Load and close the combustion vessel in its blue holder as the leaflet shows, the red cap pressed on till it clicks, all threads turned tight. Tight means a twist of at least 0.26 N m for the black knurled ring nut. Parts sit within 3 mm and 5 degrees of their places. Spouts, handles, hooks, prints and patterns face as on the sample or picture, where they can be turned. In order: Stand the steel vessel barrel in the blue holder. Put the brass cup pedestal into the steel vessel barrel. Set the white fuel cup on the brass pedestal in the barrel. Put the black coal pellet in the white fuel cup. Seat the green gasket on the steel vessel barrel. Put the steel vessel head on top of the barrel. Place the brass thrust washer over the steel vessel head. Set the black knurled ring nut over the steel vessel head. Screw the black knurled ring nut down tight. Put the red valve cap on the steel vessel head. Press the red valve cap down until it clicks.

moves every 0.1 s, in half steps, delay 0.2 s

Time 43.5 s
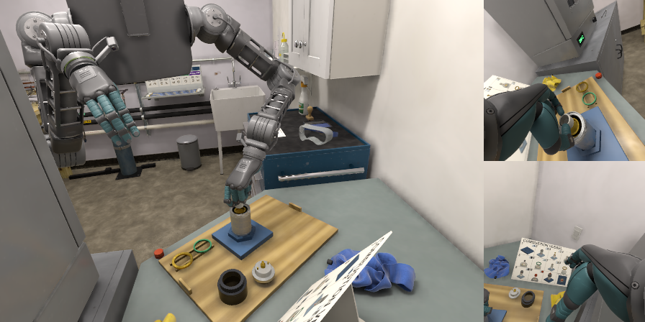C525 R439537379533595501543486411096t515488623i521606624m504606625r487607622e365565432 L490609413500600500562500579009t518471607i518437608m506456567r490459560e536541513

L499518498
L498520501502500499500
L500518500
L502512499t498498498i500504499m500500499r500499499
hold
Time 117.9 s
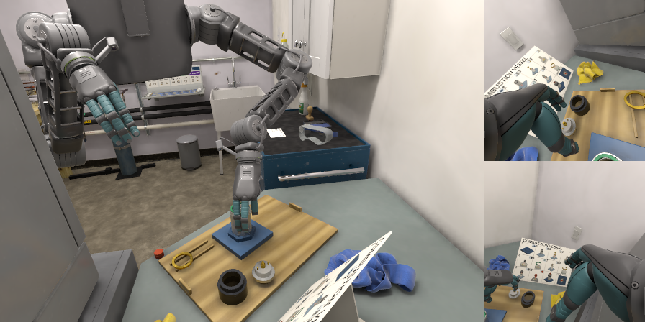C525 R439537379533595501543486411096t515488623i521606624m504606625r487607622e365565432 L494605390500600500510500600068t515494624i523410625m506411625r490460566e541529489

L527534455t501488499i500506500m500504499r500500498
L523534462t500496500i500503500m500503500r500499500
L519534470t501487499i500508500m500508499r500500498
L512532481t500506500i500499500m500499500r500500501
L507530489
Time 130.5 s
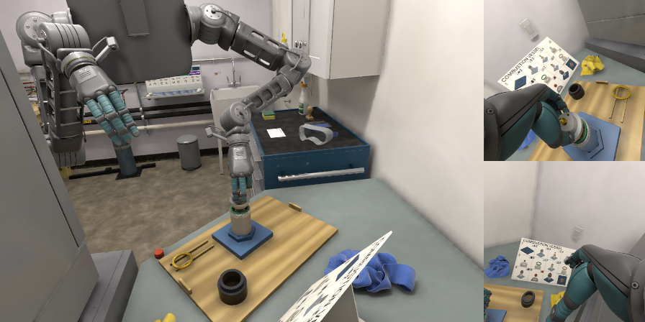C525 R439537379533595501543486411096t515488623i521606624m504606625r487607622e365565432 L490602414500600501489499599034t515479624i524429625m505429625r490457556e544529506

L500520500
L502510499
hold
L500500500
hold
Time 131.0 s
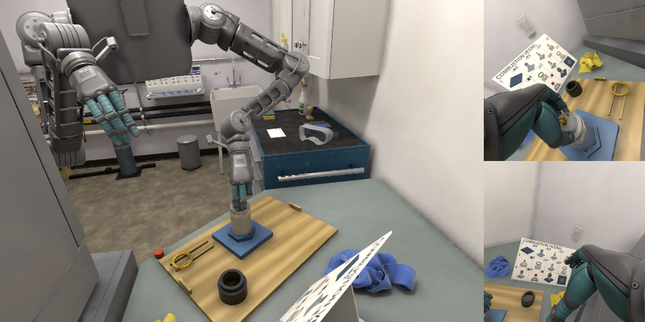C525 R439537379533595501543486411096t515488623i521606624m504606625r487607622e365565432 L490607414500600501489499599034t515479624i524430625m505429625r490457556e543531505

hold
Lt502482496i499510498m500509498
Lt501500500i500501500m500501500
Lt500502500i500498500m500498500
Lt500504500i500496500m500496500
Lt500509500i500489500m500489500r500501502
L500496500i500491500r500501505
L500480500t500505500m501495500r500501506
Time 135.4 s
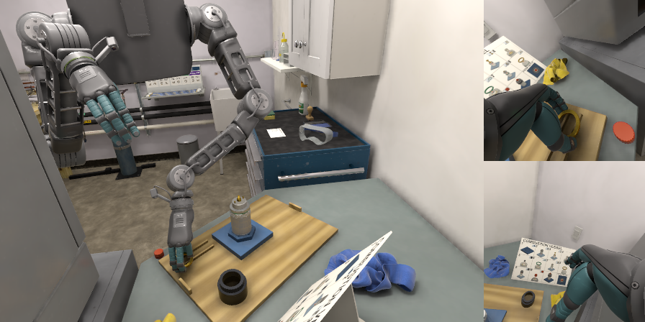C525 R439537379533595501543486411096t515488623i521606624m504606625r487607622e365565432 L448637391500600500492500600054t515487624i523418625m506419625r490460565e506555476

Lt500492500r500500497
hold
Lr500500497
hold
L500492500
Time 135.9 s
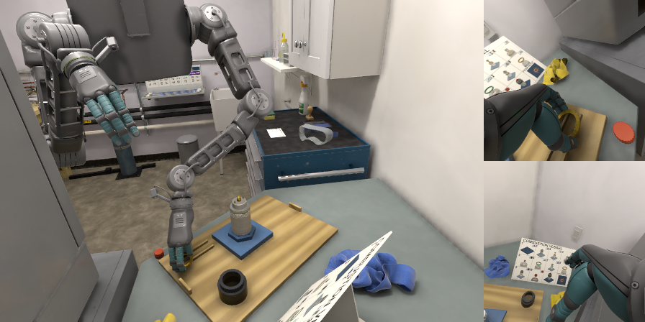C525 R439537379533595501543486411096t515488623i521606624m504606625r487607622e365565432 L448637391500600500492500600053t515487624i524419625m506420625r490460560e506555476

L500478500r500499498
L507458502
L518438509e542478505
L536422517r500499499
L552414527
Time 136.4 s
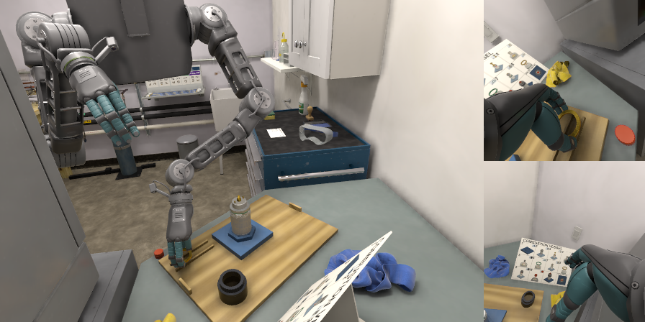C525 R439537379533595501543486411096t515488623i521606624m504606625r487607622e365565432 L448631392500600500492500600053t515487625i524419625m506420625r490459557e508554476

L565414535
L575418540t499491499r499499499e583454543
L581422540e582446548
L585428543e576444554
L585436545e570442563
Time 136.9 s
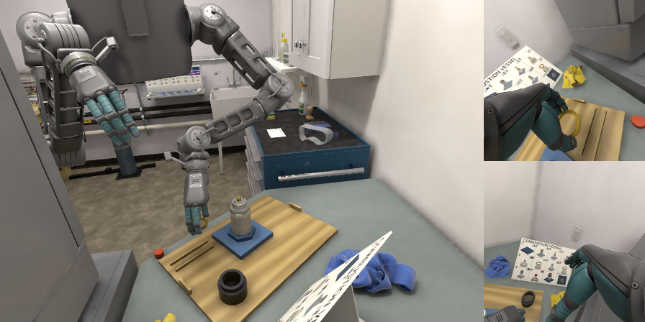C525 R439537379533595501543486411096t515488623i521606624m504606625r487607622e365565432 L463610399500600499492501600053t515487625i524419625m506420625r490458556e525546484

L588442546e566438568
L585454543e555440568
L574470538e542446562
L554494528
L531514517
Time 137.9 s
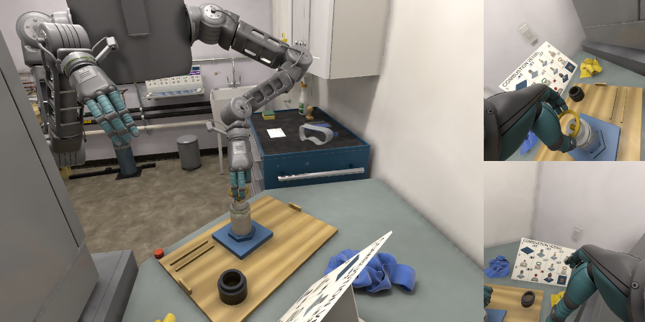C525 R439537379533595501543486411096t515488623i521606624m504606625r487607622e365565432 L490597414500600500492500600053t514487624i524419625m506420625r489457555e546526506

L499506498503502503500
L499516498506502504500
L499524498504500505500
L500530500
L498532501
L500530500
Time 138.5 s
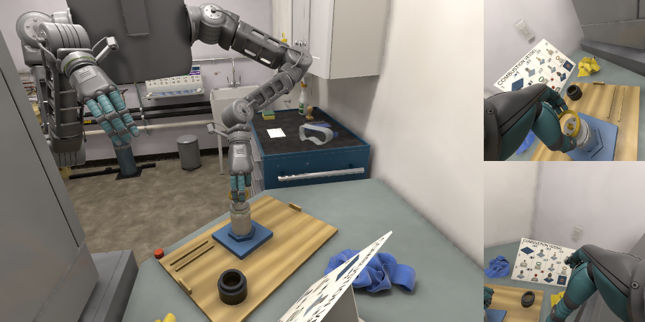C525 R439537379533595501543486411096t515488623i521606624m504606625r487607622e365565432 L490600414498600502493497600053t514487624i524419625m506420625r489457555e545527505

L499524498
L502520499
L500512500
hold
hold
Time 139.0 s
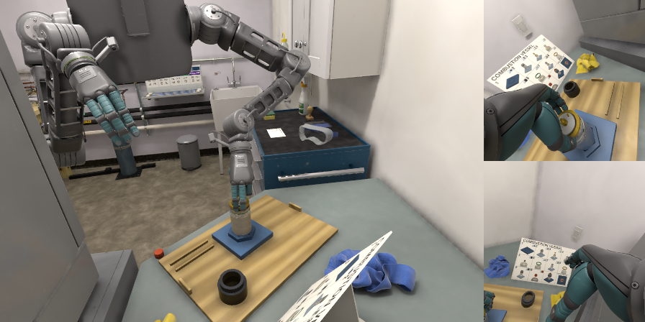C525 R439537379533595501543486411096t515488623i521606624m504606625r487607622e365565432 L490607414497600502493497600053t514487624i524419625m506420625r489457555e544530505

hold
Lt501495500i500502500m500502500
Lt501500500i500500501m500501500
Lt500502500i500498500m500498500
Lt500504500i500496500m500496500
Lt499507500i500493499m500492500r500501503
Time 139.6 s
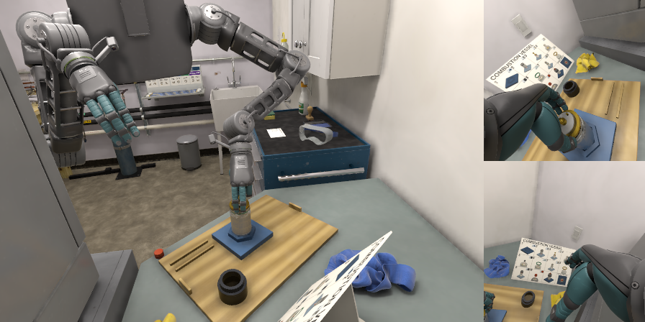C525 R439537379533595501543486411096t515488623i521606624m504606625r487607622e365565432 L490608414497600502493498600054t515488624i524419626m506419625r489457555e543530505

Lt500506500m500494500r501502506
Lt500503500i500497500r501503507
Lr501502506
Lr500500505
hold
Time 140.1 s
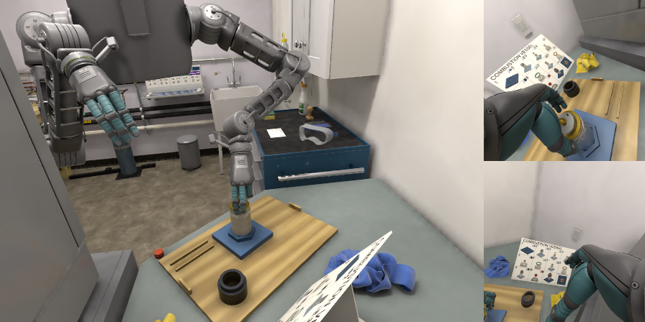C525 R439537379533595501543486411096t515488623i521606624m504606625r487607622e365565432 L490607414497600502493498600068t515495624i524412625m506412625r490460561e543530505

hold
L500498500r500500501
L500488500
L500470500
L499452498
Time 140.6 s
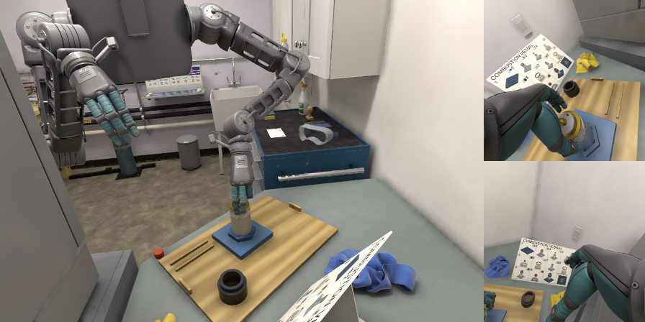C525 R439537379533595501543486411096t515488623i521606624m504606625r487607622e365565432 L490607414497600502493498600068t515495624i524412626m506412625r490460566e543530505

L498442494500498500500
L497448472499496498500t500503500i500497500m500497500e504488475
L492468439499492498500e490506446
L486494410499488498500i500497500e473524422
L484514393499486498500
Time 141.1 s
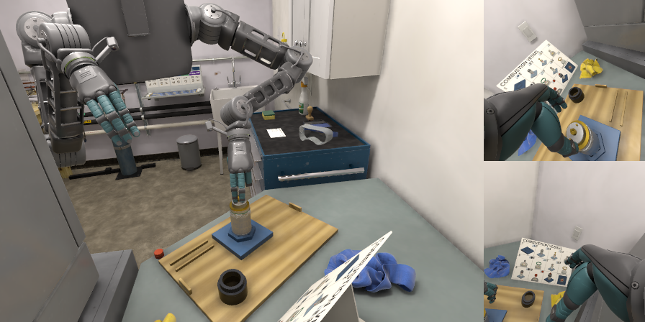C525 R439537380533595501543486411096t515488623i521606624m504606625r487607622e365565432 L490597412498600502491498600068t515495624i524412626m506411625r490460566e545527504

L485528389499486498500
L485538389499486498500
L484550393497486499500
L486560397497484499500
L488568411497486499500e427526430
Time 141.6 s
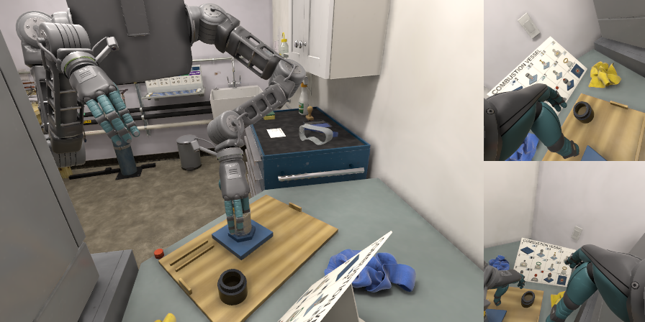C525 R439537379533595501543486411096t515488623i521606624m504606625r487607622e365565432 L486601384499600502479498598073t515497624i524409626m506409625r490460566e535535483

L490570429497488499500e432522443
L495566455497490497500e445520462
L497556480497492499500
L500536494
L502516499
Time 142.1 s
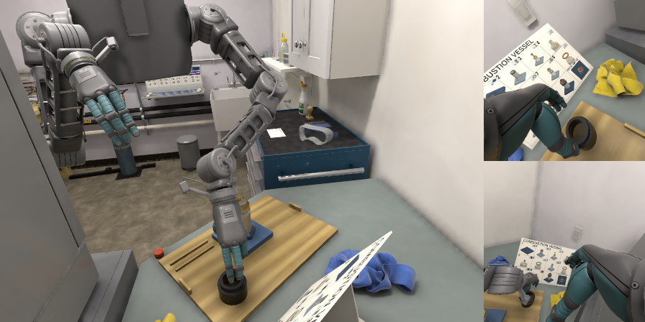C525 R439537379533595501543486411096t515488623i521606624m504606625r487607622e365565432 L484616366500600501469499595073t515497624i524409626m506409625r490460566e517541467

hold
hold
hold
L500512500
L503524501
L501534502
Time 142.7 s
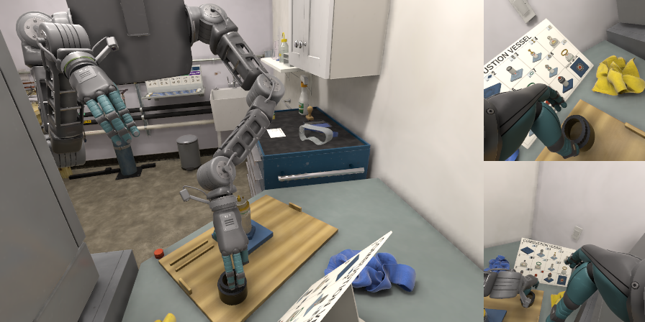C525 R439537379533595501543486411096t515488623i521606624m504606625r487607622e365565432 L484621365500600500468500595073t515497624i524409626m506409625r490460566e515543466

L501536502t500495500i500504500m500505500
L500532500
L500522500i500504500m500505500
L499512498t500496500i500504500m500505500
Lt500496500i500504500m500505500
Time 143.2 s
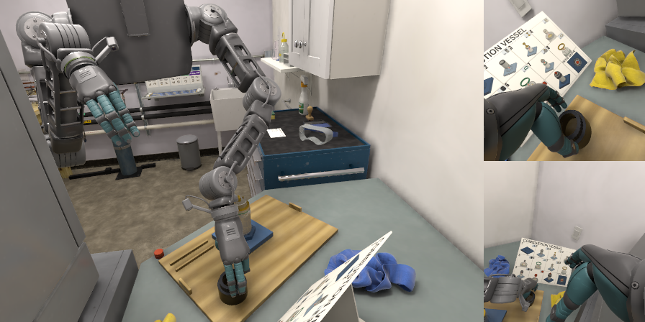C525 R439537379533595501543486411096t515488623i521606624m504606625r487607622e365565432 L484627366500600500468500595069t515495624i524411626m506411625r490460566e511545466

Lt500496500i500504500m500505500
Lt500496500i500504500m500505500
Lt500501500i500505500m500505500
Li500505500m500501500
Li500505500
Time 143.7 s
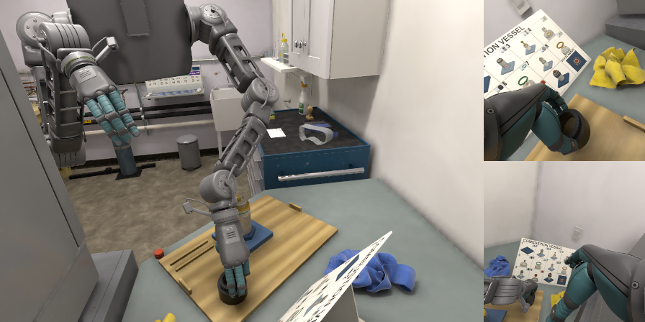C525 R439537379533595501543486411096t515488623i521606624m504606625r487607622e365565432 L484630365500600500468500595058t515491624i524417626m506418625r490460566e510546466

L501500502i500502500
Lt501488500i499505499m500505499r500500499
Lt502477498i499510499m500511498r500500497
Lt502469495i498514497m500515496
Lr500500497
Lt502469495i499515498m499517496r500500497
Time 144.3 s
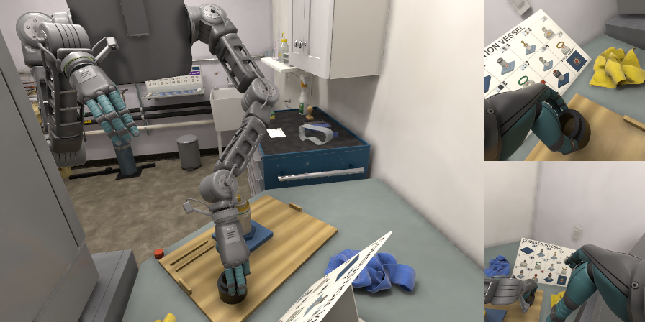C525 R439537379533595501543486411096t515488623i521606624m504606625r487607622e365565432 L484630366500600500468500595055t515491625i524422625m506419625r490460565e510546466

Li499514498
Lr500500497
L500494500
L500480500500498500500t502469494r500499497
L502460506500494500500
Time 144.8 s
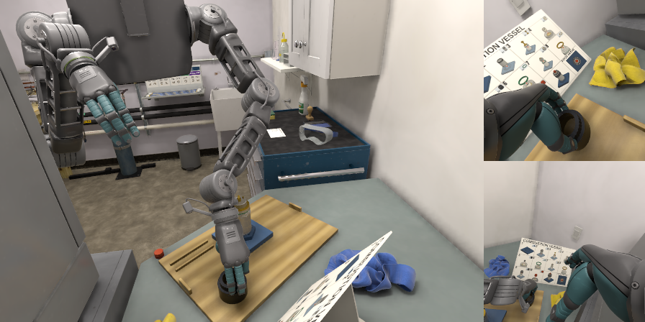C525 R439537379533595501543486411096t515488623i521606624m504606625r487607622e365565432 L484630366500600500468500595054t515490625i524423625m506420626r490460560e510546466

L503440516500486500500e532488514
L506426536500480500500m500517495r500499498e544486523
L508416552500474500500
L510412564500470500500
L510414571502470499500
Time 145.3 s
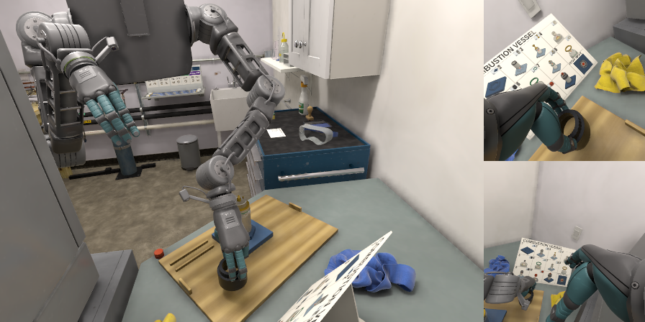C525 R439537379533595501543486411096t515488623i521606624m504606625r487607622e365565432 L484619369500600500460500592054t514490624i524422626m506419626r490458557e516544469

L509418575502470499500
L512420578500470500500e534490537
L514424582500468500500e532490538
L514426584503468501500e529490536
L512432585503470501500e523494536
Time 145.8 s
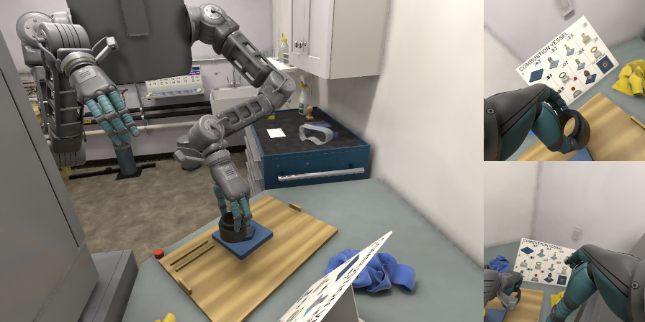C525 R439537379533595501543486411096t515488623i521606624m504606625r487607622e365565432 L487599387500600499438501578054t514490624i524422626m506419626r490458556e526542480

L512442585502472499500e521496537
L510464579502474499500e516498535
L510488564502478499500
L506510542502484499500t504470495r500499500
L503524522500490500500
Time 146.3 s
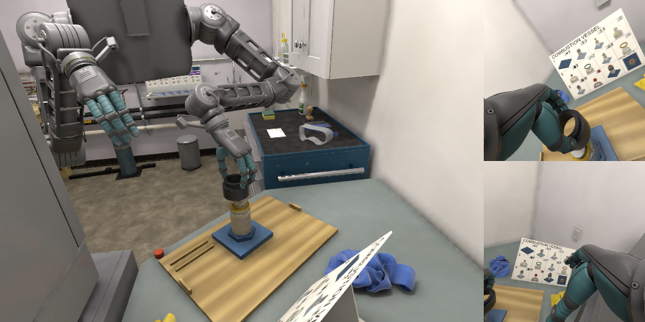C525 R439537379533595501543486411096t515488623i521606624m504606625r487607622e365565432 L489584408500600499420500560054t514490624i524422626m506419626r490458556e533541489

L500522506500494500500
L500512500
hold
hold
hold
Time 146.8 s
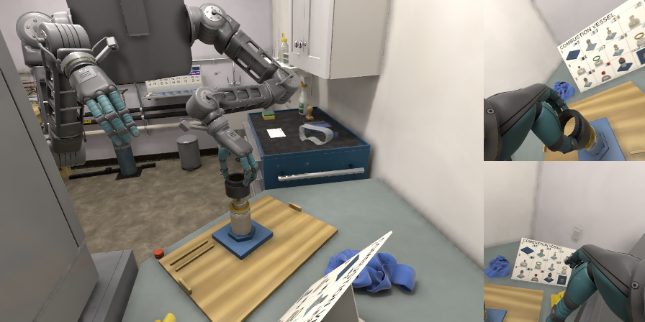C525 R439537379533595501543486411096t515488623i521606624m504606625r487607622e365565432 L490588414500600500415500553054t515490625i524422626m506419626r490457556e532543493

L501504497
L501514496499500498500
L501526496
L499532498
L502536499
L500536500
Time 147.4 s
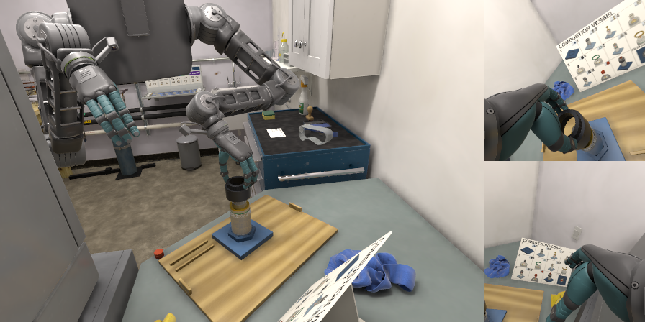C525 R439537379533595501543486411096t515488623i521606624m504606625r487607622e365565432 L490591414501600500415501553054t515490625i524422626m506419626r490457556e531544493

L500534500
L500532500e496504499
L500526500e497502497
L501520497
hold
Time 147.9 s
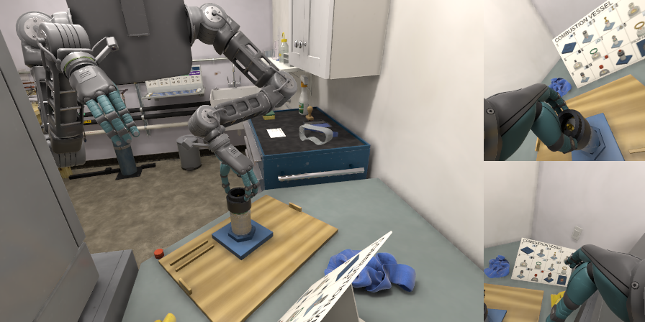C525 R439537379533595501543486411096t515488623i521606624m504606625r487607622e365565432 L490600414501600500415501553054t515490625i524422626m506419626r490457556e530546494

L500502500
hold
hold
L499500498501546502500t502474496i498512498m500515496
L499500496501592502500t501477496i498511498m500513496
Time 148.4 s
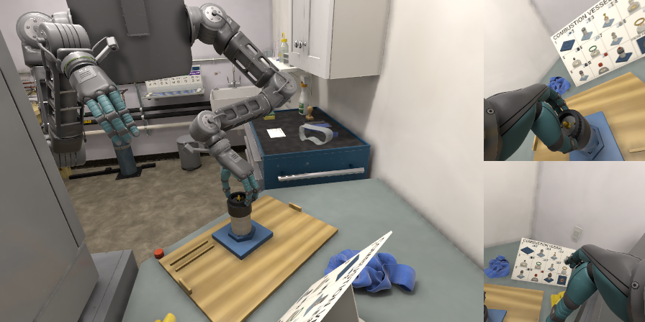C525 R439537379533595501543486411096t515488623i521606624m504606625r487607622e365565432 L490603414501600499415501553054t515490625i524422626m506419626r490457556e529546494

L500500500501618502500t503479498i499510499m500512497e574420549
L497500499501618502500t502480498i499509499
L498500501501616502500t502481498i499508499m500511497
L496500501501612502500t501482498i499507499m501510498e541426509
L496500501501598502500
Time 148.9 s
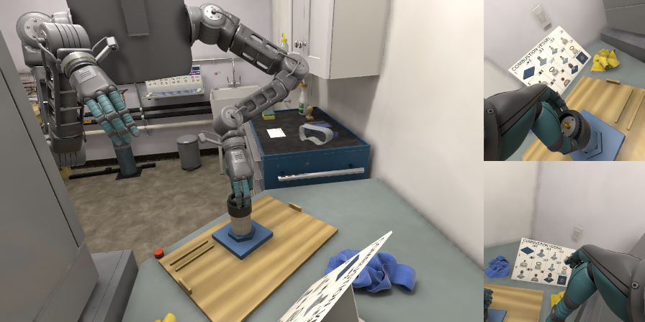C525 R439537379533594501543486411096t515488623i521606624m504606625r487607622e365565432 L490604413500600500479500598055t515491624i523423626m506420625r490457556e542533503

L499500503501582502500
L499500503501572502500t501483499e517446464
L499500503500568500500m500510498e512444449
L501500502500564500500i500507499
L500500500500560500500
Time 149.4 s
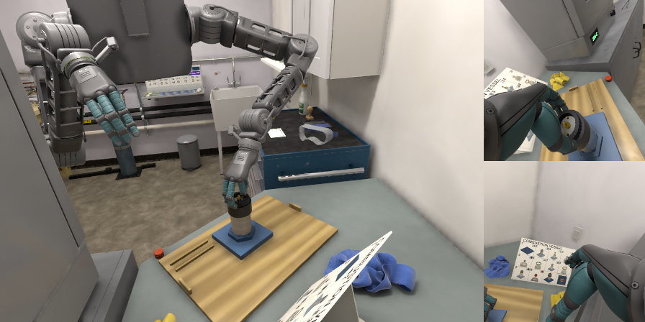C525 R439537379533595501543486411096t515488623i521606624m504606625r487607622e365565432 L489604413500600500553500585055t514491624i523422626m506420626r490457556e549517501

L500500500500558500500
L500500500500564500500e488520479
L498500501500576500500e479548482
L499502503500590500500t499486499i499506499m500508498
L499502503500602500500t499494500i499502500m500503499
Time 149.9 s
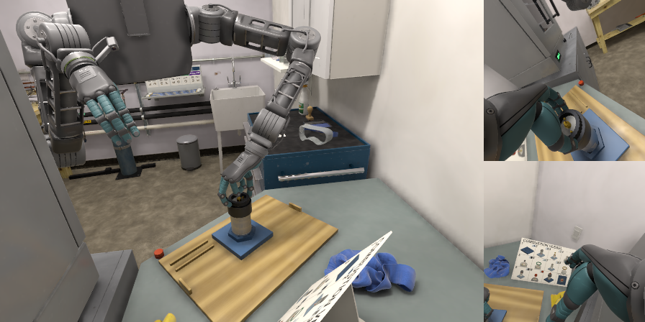C525 R439537379533595501543486411096t515488623i521606624m504606625r487607622e365565432 L489604413500600500589500545055t516491625i524422626m506420626r490457556e549512491

L501502502500610500500t500501500i500499500m500499500
L501498502500582500500t500503500i500497500m500497500
L500496500t500505500i500496500m500495500
L503496501502472499500t499508500i500488500m500490500r500501504
L503498501502420499500t499505500i500490500m500492500r500501505
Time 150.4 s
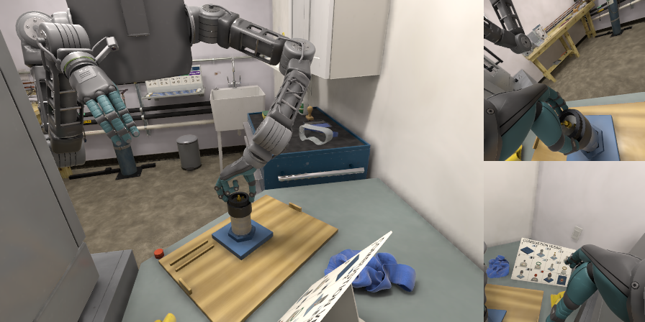C525 R439537379533595501543486411096t515488623i521606624m504606625r487607622e365565432 L489603414499600499596500471059t517493625i524419626m506418626r490457556e542519479

L503500503502396499500t499501500i500494500m500495500r500501505e536486579
L501500502502398499500r500501505
L500500500500406500500r500501505
L499500503500416500500r500501504
L497500503501426502500e509504544
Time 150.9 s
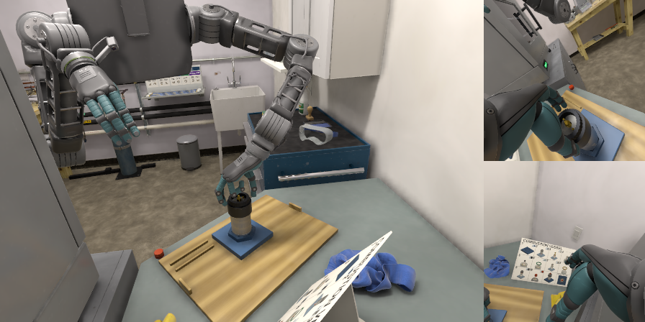C525 R439537379533595501543486411096t515488623i521606624m504606625r487607622e365565432 L490603414501600500595499530073t515498625i524410626m506409626r490458562e547517491

L497498499501430502500e498530549
L497500499501428502500e487554560
L500500500500424500500e477566561
L502502499499422498500
L502500499499412498500
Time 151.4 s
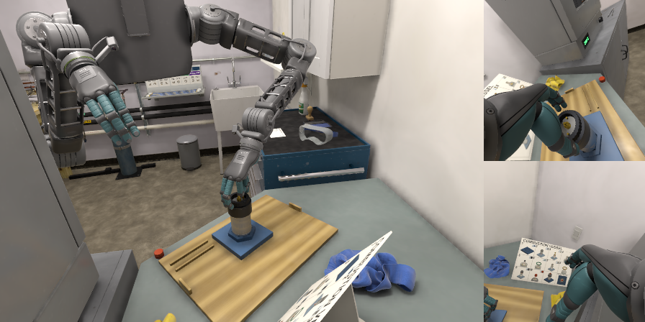C525 R439537379533595501543486411096t515488623i521606624m504606625r487607622e365565432 L489603414500600501551499586072t515497625i524410626m506409626r490459565e548521503

L501498497499400498500
L501500497500390500500
L501502496499384498500m500501500
L503502497499380498500t500496500i500504500m500505500
L503502497499380498500e407584452
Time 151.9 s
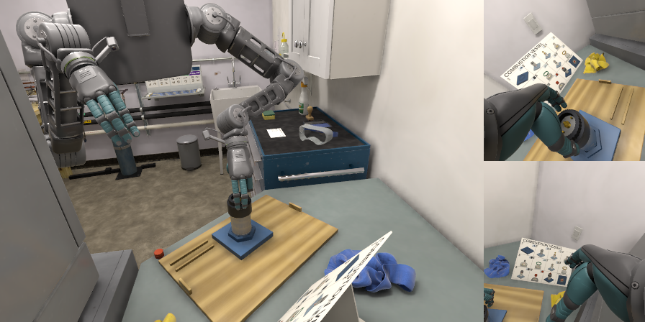C525 R439537379533595501543486411096t515488623i521606624m504606625r487607622e365565432 L490603414499600500472499596072t515497625i524410626m506409626r490459565e539538510

L502502499502408499500m500505500
L500502500502454499500t500497500i500504500m500505500
Lt500497500i500504500m500505500
L501502502501500497500t500497500i500504500m500505500
Lt499501500i500504500m500505500
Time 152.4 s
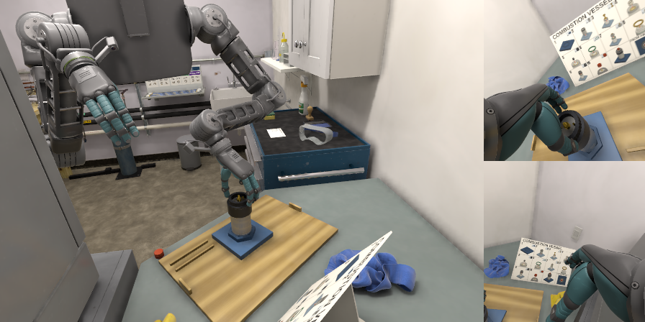C525 R439537379533595501543486411096t515488623i521606624m504606625r487607622e365565432 L490603413499600499415500553062t515493625i524415626m506416626r490459565e521555503

Li500505500m500505500
L499500498500510500500i500505500m500501500
L497500499500550500500i500505500
L497502499500592500500i500506500
L499502503500616500500t500498500i500502500m500503499e588418541
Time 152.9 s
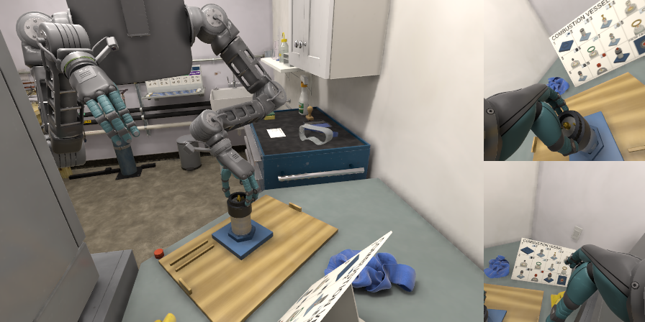C525 R439537379533595501543486411096t515488623i521606624m504606625r487607622e365565432 L490603413500600500418500557058t515494625i524422626m506420626r490459565e522554503

L496500501500618500500t500492500i499504499m500505499r500500499
L496500501501616502500t500486499i499506499m500507498r500500497
L497502503501610502500t500485499i499507499m500507498
L499500503499598503500t500485499i499509499m500508499r500500497
L501500502499584503500t500485499m500508499r500500497
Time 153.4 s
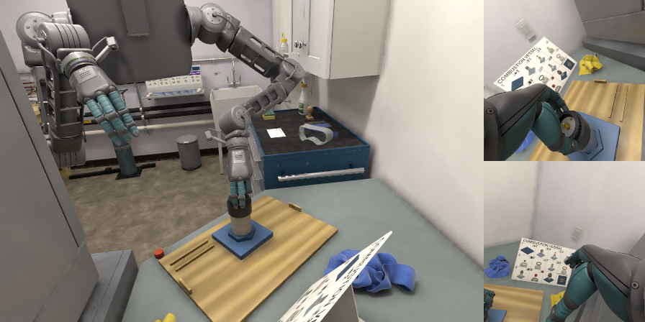C525 R439537379533595501543486411096t515488623i521606624m504606625r487607622e365565432 L490604413501600501500499600055t515492625i524423625m506422625r490459564e539537510

L501500502501574502500e527444461
L501502502500572500500r500500497
L502502499500570500500
L502502499500570500500r500499497
L502502499500574500500
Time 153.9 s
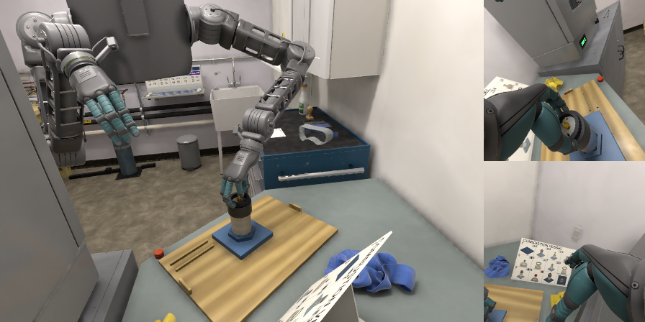C525 R439537379533595501543486411096t515488623i521606624m504606625r487607622e365565432 L489604413500600500565500576054t516492625i524423626m506422625r490459560e547523504

L502500499500584500500
L502500499500596500500t498487499i500507499m500506499r500499499
L502500499500606500500t499495500i500503500m500503500
L502500499500612500500t500501500i500499500m500499500r500500501e465508411
L501500497500582500500t500503500i499497500m500497500r500501501
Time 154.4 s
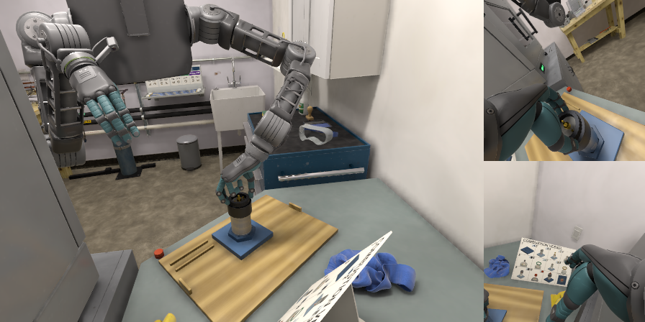C525 R439537380533595501543486411096t515488623i521606624m504606625r487607622e365565432 L489604414500600500599500515054t516492625i524423626m507422625r490458557e545523493

L503500497t499505500i499495500m500495500
L502500499502472499500t498509500i499487500m500487500r500501503
L504500499502420499500t499505500m500490500r500501505
L503500501502396499500t499500500i500493500r500501506
L501500502500398500500r500501505e532480574
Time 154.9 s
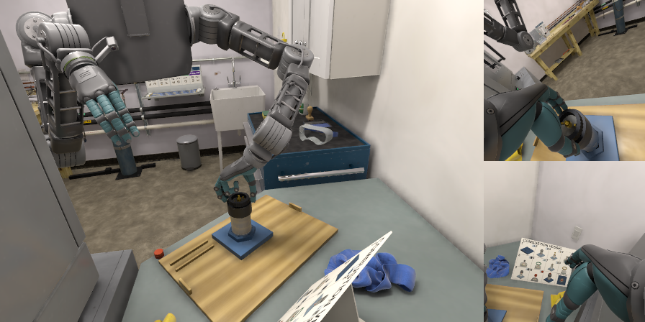C525 R439537379533595501543486411096t515488623i521606624m504606625r487607622e365565432 L489604414500600500599500485071t516499625i523413626m507413626r490459559e541524482

L500500500500404500500
L500498500500414500500r500500502
L498500501501420502500t500499500e504512554
L496500499499422503500e489540561
L496502501501420502500e474562566
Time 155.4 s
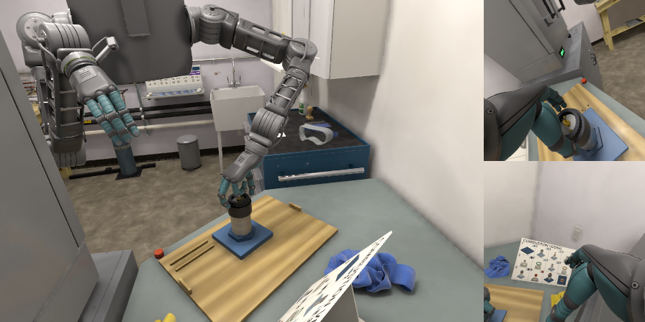C525 R439537379533595501543486411096t515488623i521606624m504606625r487607622e365565432 L490604414501600500578499563073t515497625i523409626m507410625r490460565e548520498

L500500500500418500500e464570561
L502500499500414500500
L504500499499404498500
L503500497499394498500
L501500497499386498500
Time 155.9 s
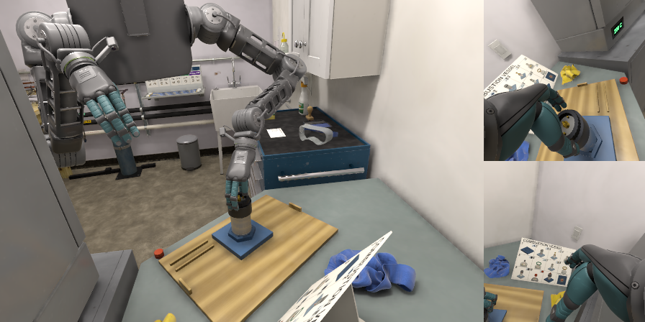C525 R439537379533595501543486411096t515488623i521606624m504606625r487607622e365565432 L489604414499600500519500598073t515497625i523409626m507410625r490460566e542534512

L501502497502382499500t500496500i500502500m500505500
L503502497502378499500e397586459
L504504499502388499500i500502500m500505500
L500502500501430497500t499496500i500503500m500505500
L499502503503472497500t500501500m500505500
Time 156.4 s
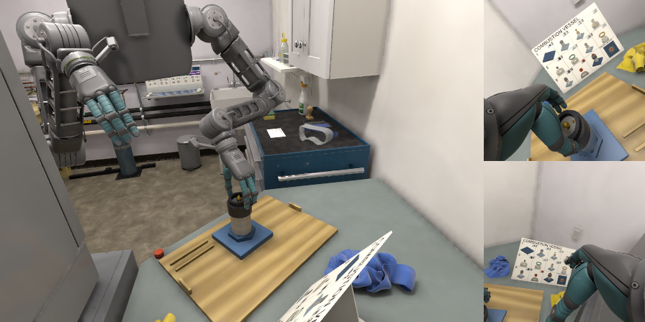C525 R439537379533595501543486411096t515488623i521606624m504606625r487607622e365565432 L490604413499600499428500569067t516494625i523411626m507414625r490460566e522554511

Lm500505500
Li500503500m500505500
Lm500505500
Lm500501500
L498502501i500503500
hold
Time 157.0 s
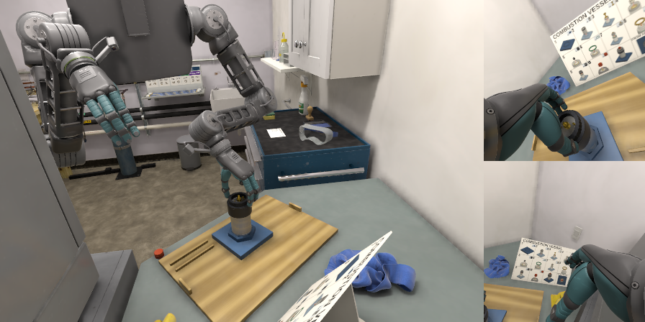C525 R439537379533595501543486411096t515488623i521606624m504606625r487607622e365565432 L490604413500600500415500553062t515494625i523415626m507420626r490460566e514560507

Li500503500
Li500504500
Li500504500
Li500505500
Li500505500
Lt500499500i500501500
L498502501t500495500i500503499m500503499r500500499
Lt500490500i500505499m500506499r500500497
Lt500486499i500507498m500508498
L498500501501510502500r500500497
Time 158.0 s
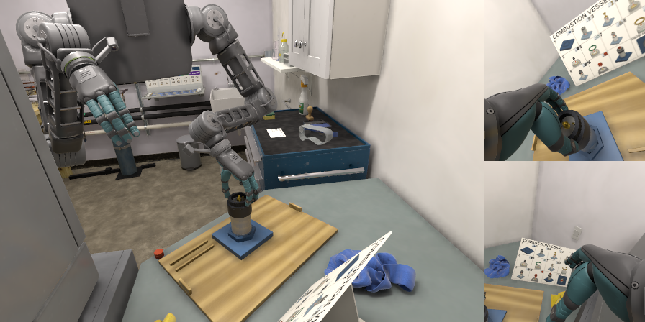C525 R439537379533595501543486411096t515488623i521606624m504606625r487607622e365565432 L490604413500600500415500553058t515494625i523422626m507420626r490460566e514560507

L497502499501550502500t501486499i499508499m500510498r500500497
L497502499500592500500m499511498e587442538
L496502501498616501500r500500497
L496502501499618503500m500510498r500499497
L496502501501616502500
